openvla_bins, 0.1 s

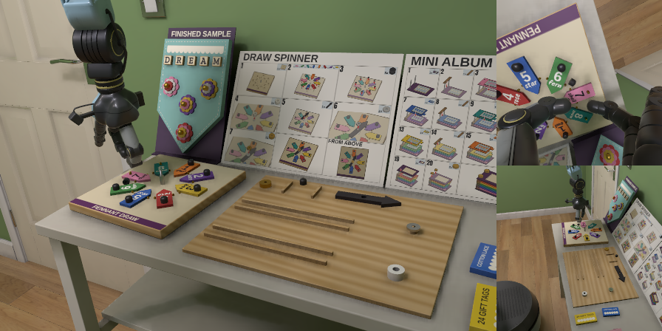R -281 -14 1125, 9 86 50, -55 -38 75, 25, tips 0 -25 158, 30 122 159, 0 23 160, -30 124 157. Camera 495, -8 -91 -40

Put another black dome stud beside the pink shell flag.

128 128 128 131 144 133 43 128 128 128 128 128 128 128 128 128 128 128 128
